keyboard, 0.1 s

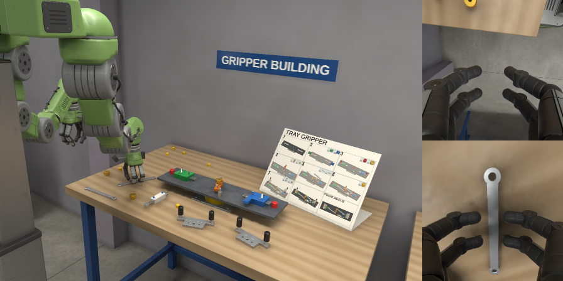R -319 676 1392, 0 100 0, -54 0 84, 26, tips 19 -21 131, 18 21 131, -18 21 131, -18 -21 131. L -603 525 1475, 0 100 0, -47 0 -88, 30, tips 19 23 146, 18 -23 146, -18 -23 146, -18 23 147. Base. Camera 1534, 1 32 95, 100 -4 0

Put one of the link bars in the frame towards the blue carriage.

R> f3 s1 L> x1
